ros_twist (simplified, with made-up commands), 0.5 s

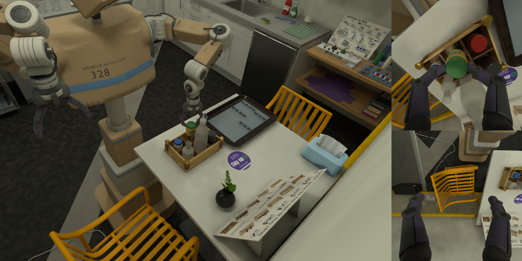R 337 -280 1406, 0 0 -100, 0 100 0, 126, tips 0 -74 146, 0 74 147. L 335 239 1102, 0 1 -100, 48 88 0, 39, tips 0 28 145, 0 -27 146. Base. Camera 976 -337 1947, -50 48 -72, 64 77 6

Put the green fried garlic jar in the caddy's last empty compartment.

right_twist: {linear: {x: -0.001, y: 0.002, z: 0.001}, angular: {x: 0.00, y: 0.00, z: 0.00}}
right_gripper: {position: 0.126}
right_thumb: {thumb_x: 0.000, thumb_y: 0.000, thumb_z: 0.000}
right_index: {index_x: 0.000, index_y: 0.000, index_z: 0.000}
left_twist: {linear: {x: 0.001, y: -0.006, z: -0.026}, angular: {x: 0.00, y: 0.00, z: 0.00}}
left_gripper: {position: 0.024}
left_thumb: {thumb_x: 0.000, thumb_y: 0.000, thumb_z: 0.000}
left_index: {index_x: 0.000, index_y: 0.000, index_z: 0.000}
cmd_vel: {linear: {x: 0.000, y: 0.000}, angular: {z: 0.000}}
